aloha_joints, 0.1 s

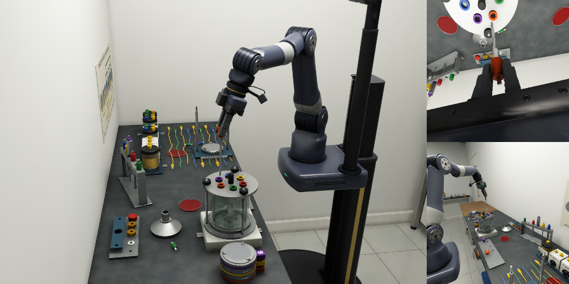R joints -45 31 57 -12 76 38, 490 364 1243, 35 5 -94, -15 99 0, 19. Torso joints 582. Base. Camera 673 1534 1713, -12 -91 -39, -99 13 0
[-0.782, 0.533, 0.989, -0.212, 1.330, 0.657, 0.17, 0.582, 0.000, 0.000, 0.000]

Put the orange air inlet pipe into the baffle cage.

[-0.803, 0.536, 1.035, -0.219, 1.286, 0.690, 0.10, 0.582, 0.000, 0.000, 0.000]
